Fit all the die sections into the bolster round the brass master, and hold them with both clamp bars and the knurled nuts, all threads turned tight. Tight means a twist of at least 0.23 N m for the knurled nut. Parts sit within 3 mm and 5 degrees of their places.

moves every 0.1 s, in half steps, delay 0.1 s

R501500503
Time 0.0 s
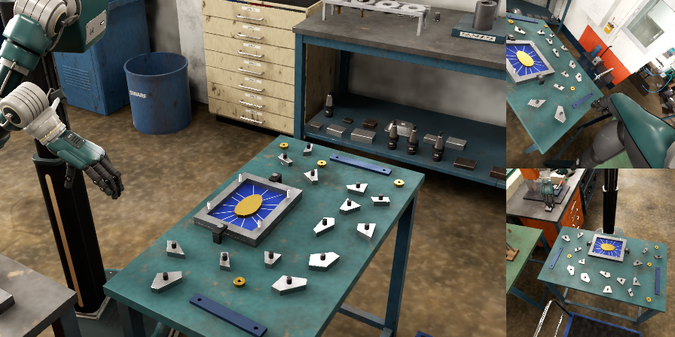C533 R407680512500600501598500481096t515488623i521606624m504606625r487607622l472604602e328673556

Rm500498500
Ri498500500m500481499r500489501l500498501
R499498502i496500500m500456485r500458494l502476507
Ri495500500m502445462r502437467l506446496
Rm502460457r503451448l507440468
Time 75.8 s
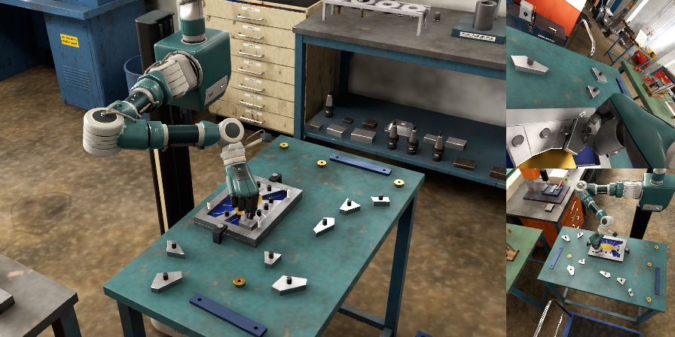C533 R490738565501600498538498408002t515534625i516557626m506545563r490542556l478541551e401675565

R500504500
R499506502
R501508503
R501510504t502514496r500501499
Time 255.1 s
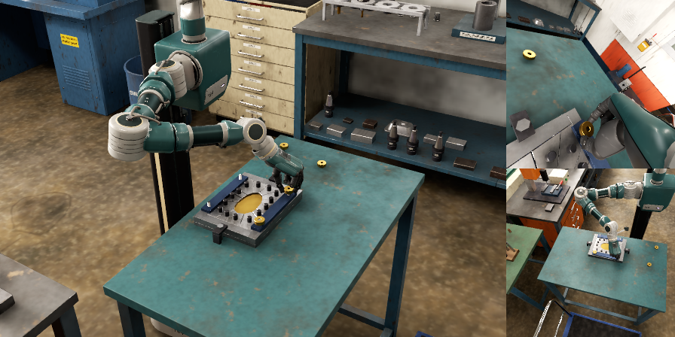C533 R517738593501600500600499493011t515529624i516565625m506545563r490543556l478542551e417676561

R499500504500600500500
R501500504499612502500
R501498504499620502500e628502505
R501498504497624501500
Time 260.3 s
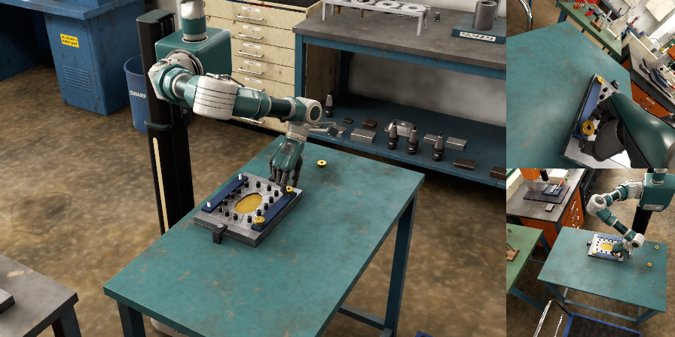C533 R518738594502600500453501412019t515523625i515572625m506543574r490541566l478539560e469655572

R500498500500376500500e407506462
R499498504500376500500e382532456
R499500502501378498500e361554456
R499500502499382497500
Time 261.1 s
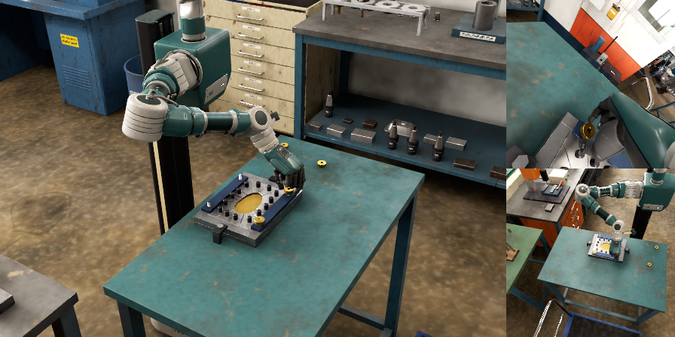C533 R517738594500600499593500464019t515523625i515571625m506543574r490541566l478539560e427663561

R501500498503436499500
R503496499501464496500
hold
hold
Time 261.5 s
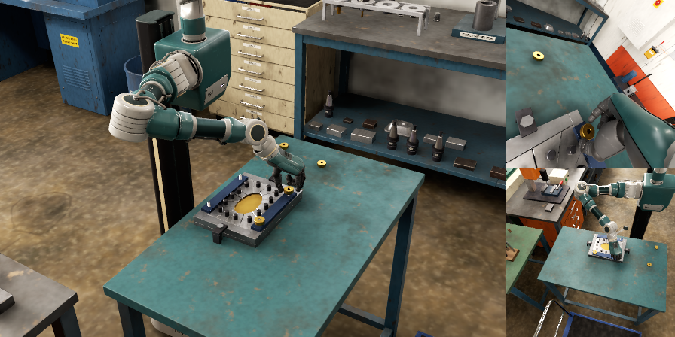C533 R518738594501600500600499507019t515523625i515571625m506543574r490541566l478539560e420663562

hold
R496502499499502502500t500505500i500496500
R494502498499504502500t500506500
R496500499499514502500t500506500i500495500e494516498
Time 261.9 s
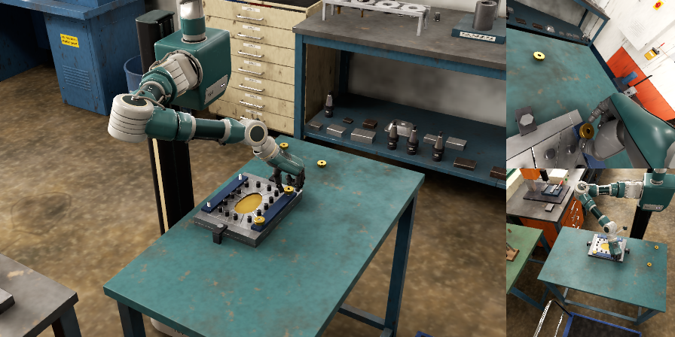C533 R517738593501600500600499507016t515526625i515569625m506543574r490541566l478539560e420664562

R497500501499528502500t499500500i500495500
R497500501499554502500i500495500e508532494
R499500504499578502500t500504499i500497499e526534492
R497500501500598500500t501512497i501491497m500500498r500500499l501500498
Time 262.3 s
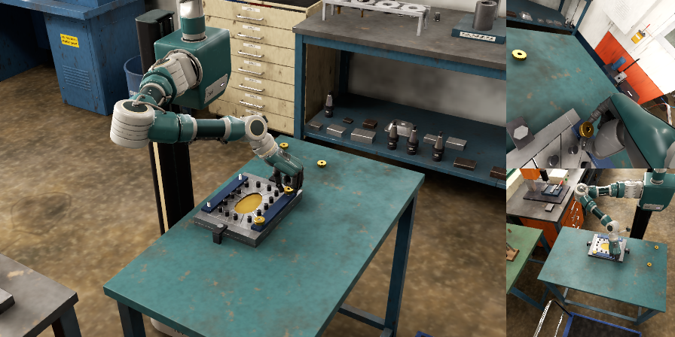C533 R517738593499600500598501480013t515527625i515566626m506543574r490541566l478539560e420667561

R497500503498608499500t501517495i502485495m500500497r500500497
R499498504498616499500t502518495i503483495m500500497l501500497
R499498504497620501500m500500497r500500497
R499498502497624501500t502517495i502484495m500500497r500500497l501500497e626500522
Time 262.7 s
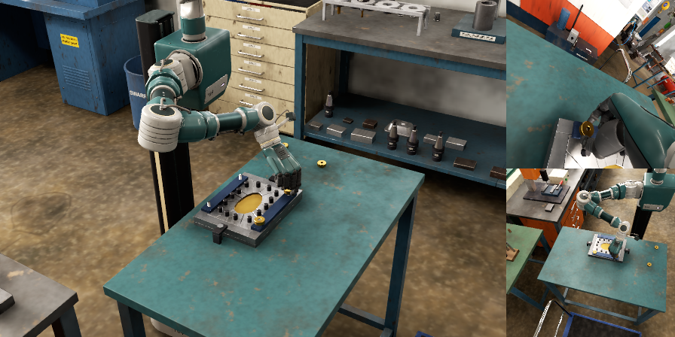C533 R517738593501600501556500417010t515529624i516565625m507543571r490540563l479539557e437670561

R501500504499624504500m500500497e622484533
R501500504499624504500m500500497r500500497l500500498e610450542
R501498504499624502500m500500497l500500498e597432550
R499498504499626502500m500500497r500501497l500500498e569452540
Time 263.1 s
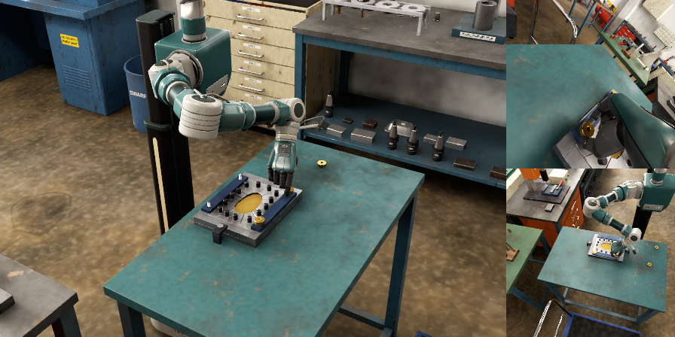C533 R517739593501600500473500404010t514529624i515565625m507544567r490540560l479539554e461666567

R501498504499626502500
R499498502499626502500t503517495m500501498r500501498l500501498
R499498502500624500500
R499498502500624500500
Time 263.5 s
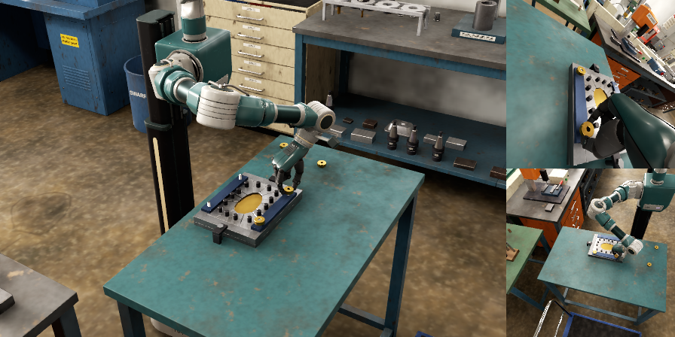C533 R517739593500600499408500460010t514529624i515565625m507544564r490541557l479540552e471663572

R499498502500624500500m500501499r499501499l500501499
R499498502500624500500
R499498502500624500500
R499498502501624498500e436510471
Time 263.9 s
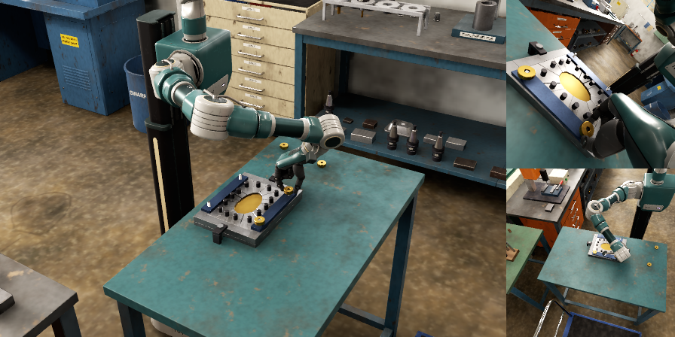C533 R517739593499600498416500554011t514529624i515565625m507545563r490542556l478541551e464669568

R499498502501624498500
R499498502501626498500
R499498502501626498500
R499498502501624498500e392498480
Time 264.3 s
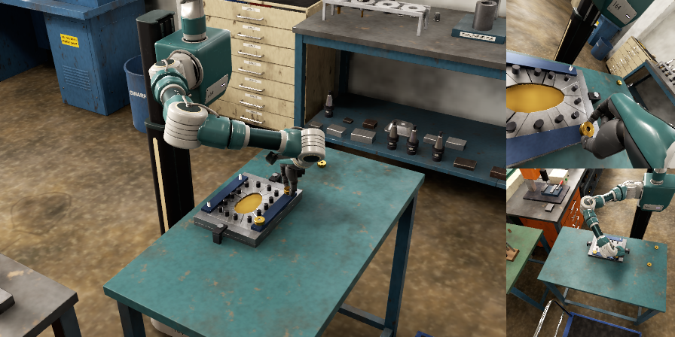C533 R517739593499600499477501597011t514529624i515565625m507545563r490542556l478541551e452670563

R497498501500624500500
R499498502499618497500
R499498504499602497500t504517495r500501500l500501500
R499498504499588497500
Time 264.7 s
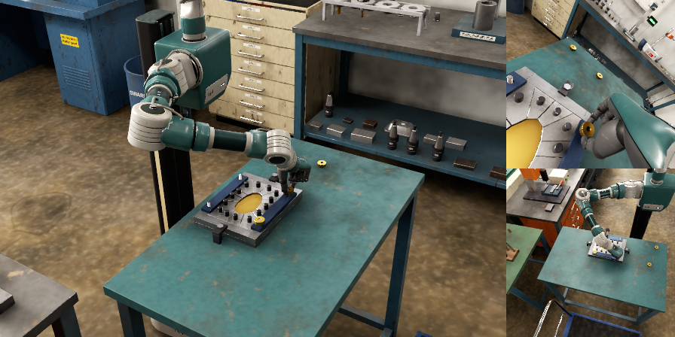C533 R517739593499600499557502582011t514529624i515565625m507545563r490542556l478541551e431669561

R499498504501572498500
R499498504499542496500e475492504
R501498504499516497500
hold
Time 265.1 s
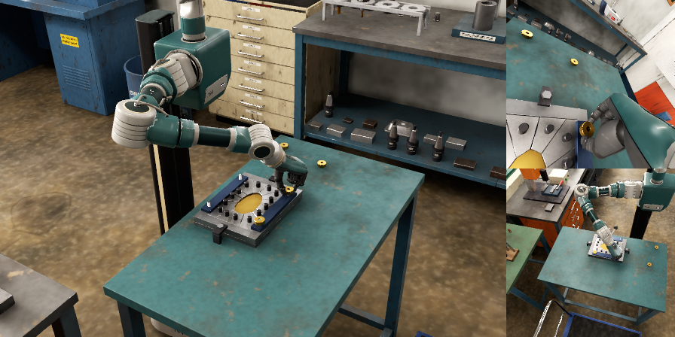C533 R517739593499600500586501552011t514529624i515565625m507545563r490543556l478542551e421666561

hold
R499496504499488497500t503512497i502490498
R499496504501472498500t500503499i500498499
R499496504500442500500t500499500i500501500e523528495
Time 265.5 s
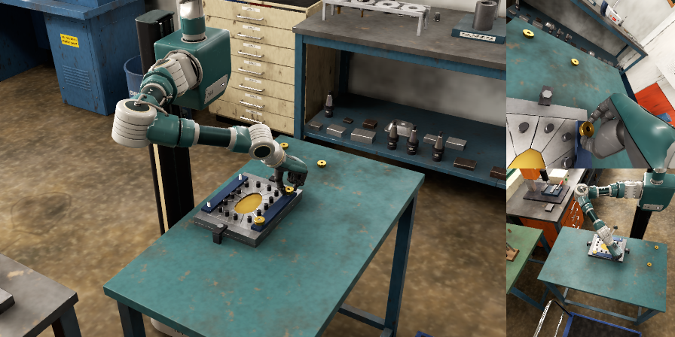C533 R517739593500600500581500559011t515529624i515566625m507545563r490543556l478542551e422667561

R499496504500418500500t499498500
R499498502500398500500t499498500i500501500
R501498503500386500500t499498500i500502500
R501498504500378500500t499497500i500503500
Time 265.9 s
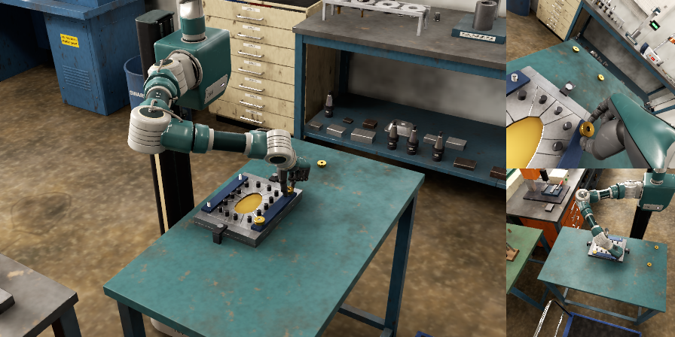C533 R517738593499600499527501596015t514526624i515568625m507545563r490543556l478542551e436671561

R499498504501376498500t500497500m500500501
R499500504500376500500t500497500i500501500m500499505r500499502l500500503
R499500504500376500500t501498500m500500506r500498506l500499504e604492529
R499500504499376502500m500500506r500499504l501497506
